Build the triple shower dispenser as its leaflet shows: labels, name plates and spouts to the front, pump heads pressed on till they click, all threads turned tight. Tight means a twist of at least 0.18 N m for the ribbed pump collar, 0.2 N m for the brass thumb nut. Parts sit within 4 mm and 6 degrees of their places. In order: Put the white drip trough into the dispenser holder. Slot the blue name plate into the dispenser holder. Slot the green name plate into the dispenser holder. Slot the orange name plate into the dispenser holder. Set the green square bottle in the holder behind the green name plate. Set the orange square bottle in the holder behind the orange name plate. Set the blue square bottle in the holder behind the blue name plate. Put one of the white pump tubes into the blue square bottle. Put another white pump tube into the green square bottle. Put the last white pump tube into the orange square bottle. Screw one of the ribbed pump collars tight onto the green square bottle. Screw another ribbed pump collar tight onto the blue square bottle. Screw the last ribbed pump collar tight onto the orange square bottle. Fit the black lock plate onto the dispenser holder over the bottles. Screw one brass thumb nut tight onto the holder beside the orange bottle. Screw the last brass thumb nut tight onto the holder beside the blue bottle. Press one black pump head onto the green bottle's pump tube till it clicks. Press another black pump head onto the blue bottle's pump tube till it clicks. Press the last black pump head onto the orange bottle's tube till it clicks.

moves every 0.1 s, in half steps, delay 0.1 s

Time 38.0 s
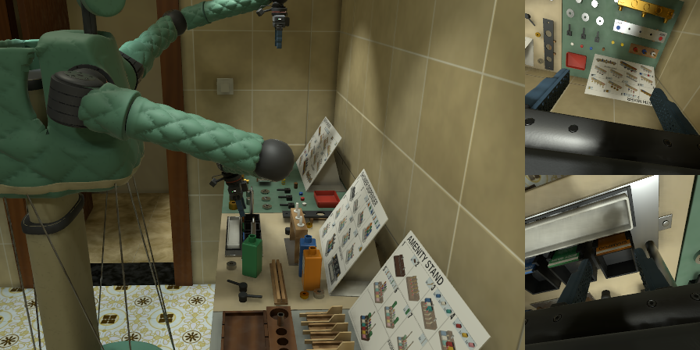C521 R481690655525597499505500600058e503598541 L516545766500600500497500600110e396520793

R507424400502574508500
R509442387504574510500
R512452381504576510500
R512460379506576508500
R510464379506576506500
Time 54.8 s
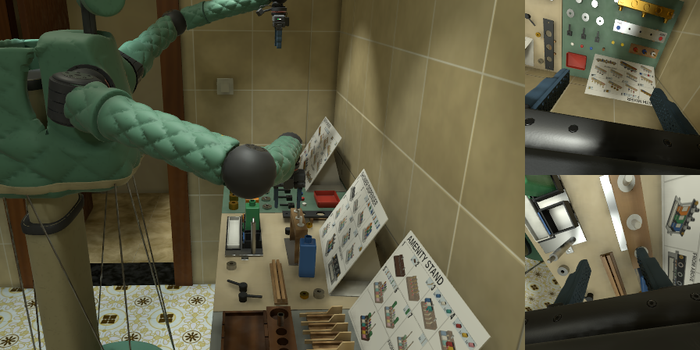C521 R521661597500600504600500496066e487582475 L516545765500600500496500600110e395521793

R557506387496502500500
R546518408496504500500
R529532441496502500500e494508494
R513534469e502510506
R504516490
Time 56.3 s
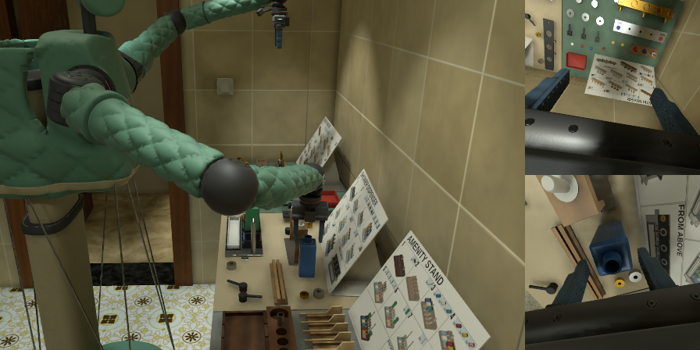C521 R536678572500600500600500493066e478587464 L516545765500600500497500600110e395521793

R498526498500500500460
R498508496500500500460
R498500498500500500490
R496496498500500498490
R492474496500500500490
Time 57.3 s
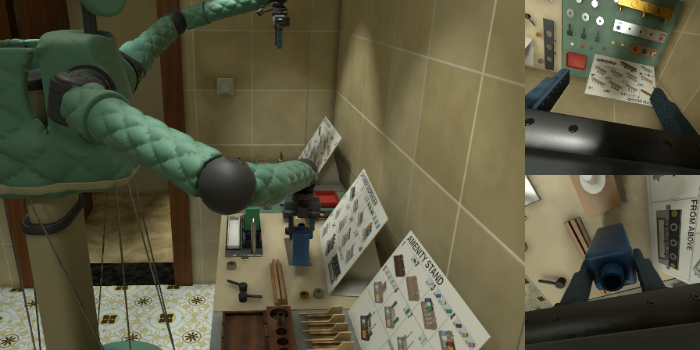C521 R527672572500600500600500494052e476583460 L516545765500600500497500600110e395521793

R409406528500496500500
R416406538
R420412552500496502500
R425414564
R430424579500496500500
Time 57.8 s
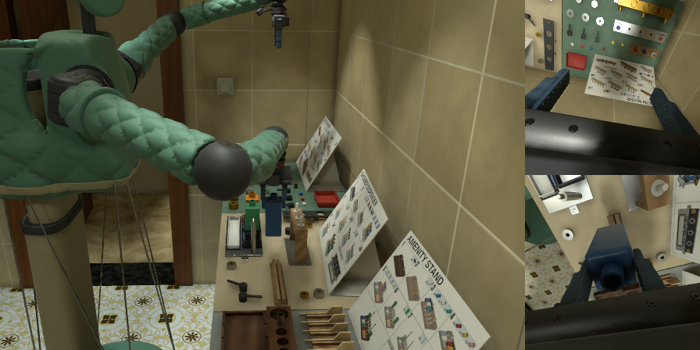C521 R505649580501600500600499497052e476575459 L516544765500600500496500600110e395521793

R438440593e562482583
R451474606502496500500e567502601
R465510610502496500500e565518613
R480558593500496502500
R493588566500496500500
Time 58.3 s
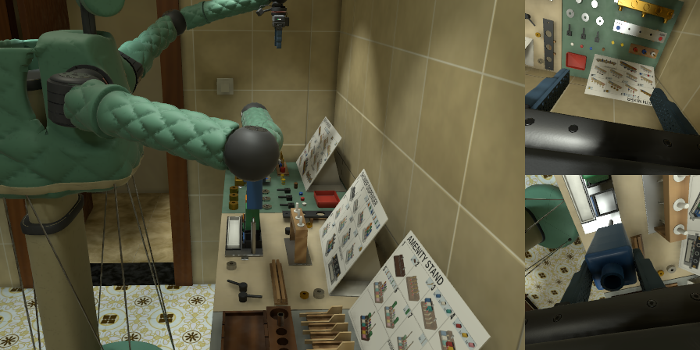C521 R491639605500600500600500501052e491573480 L516545766500600500496500600110e395521793

R496612540
R497612520502498500500
R498598508502498500500
R498574502e497542518
R498542500e501520514
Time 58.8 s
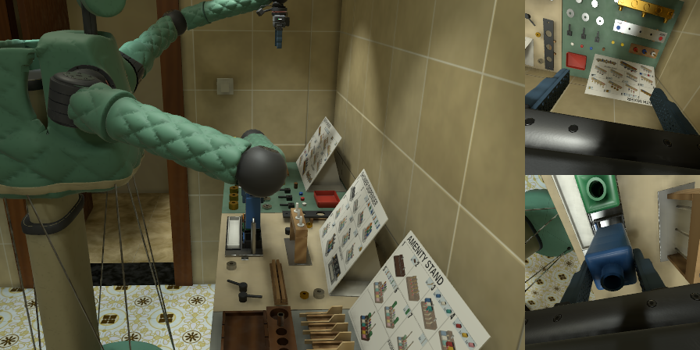C521 R491666616500600500600500503052e494589492 L516544765500600500497500600110e395521793

Re502506510
hold
hold
hold
hold
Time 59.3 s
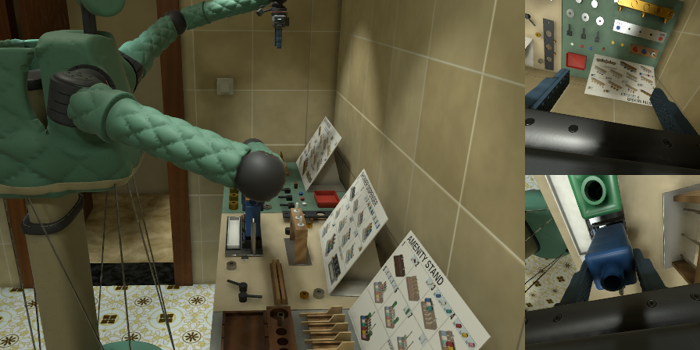C521 R491672617500600500600500503052e494592493 L516545766500600500496500600110e395521793

R498496496
R498496496
hold
hold
R498516498
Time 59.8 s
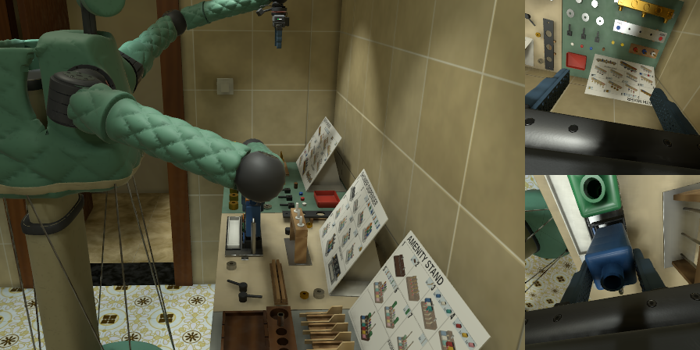C521 R491672616500600500600500503052e494592492 L516544765500600500497500600110e395521793

R498536498500498500500
R498544498
R498538498
R498526498
R498512498
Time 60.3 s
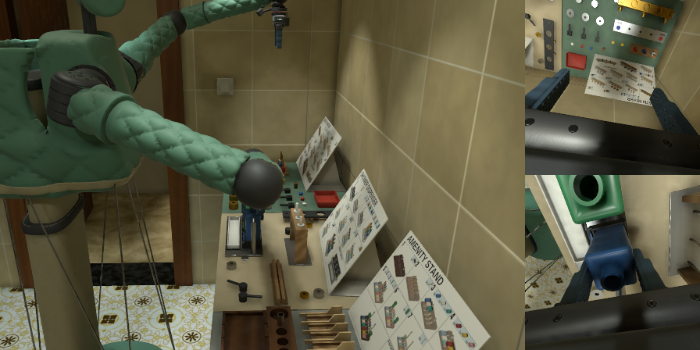C521 R491681617500600500600500504052e493596493 L516545765500600500496500600110e395521793

R498500498
hold
R498496498
hold
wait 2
R498498498500500500510
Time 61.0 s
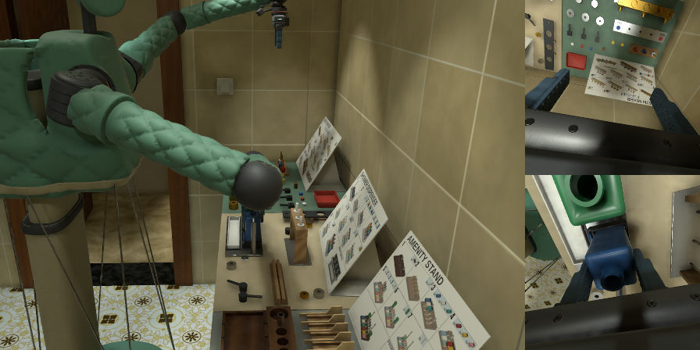C521 R491682617500600500600500504052e492598494 L516545765500600500496500600110e395521793

R498498498500500500508
hold
hold
R498480498
R498450498
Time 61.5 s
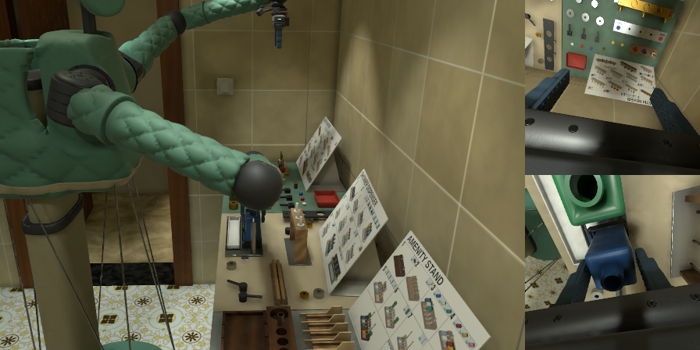C521 R491682617500600500600500504060e492598494 L516545765500600500496500600110e395521793

R504424494500500498497
R512418489
R537422476500500500490
R572434457e496450466
R601446439500500500490e490450458
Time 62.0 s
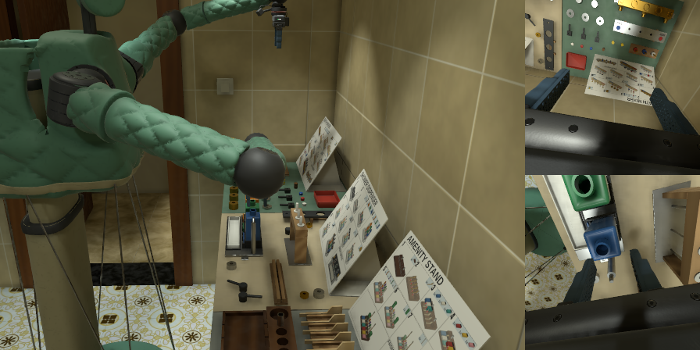C521 R496664613500600500600500504047e493589490 L516545766500600500497500600110e395521793

R609458435e488460463
R609466435500500500490
R611472435
R590490446
R562516461
